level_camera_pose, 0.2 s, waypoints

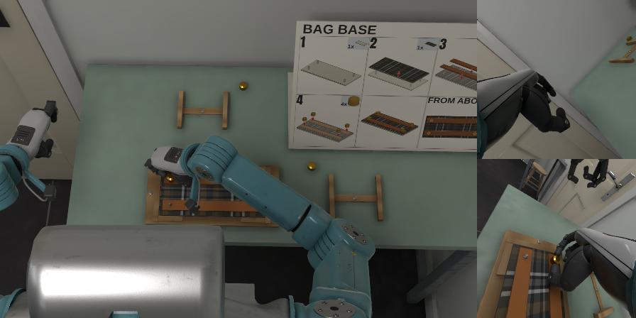R -148 1290 503, 0 100 0, -86 0 52, 9, tips 15 31 106, 22 64 108, 7 45 69. L -382 1192 567, 8 91 41, -18 42 -89, 19, tips 17 -23 106, 17 -70 108, 6 -43 74. Base. Camera 1310, -1 92 39, 100 1 0
R463823376500600500414500552009t500500500i500500500m500500500 L404798392508591541482542411019t500500500i500500500m500500500 B500500500

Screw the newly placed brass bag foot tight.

R463822376500600500414500552005t492503500i508496500m500500499 L405798392508591541482542411019i500500499
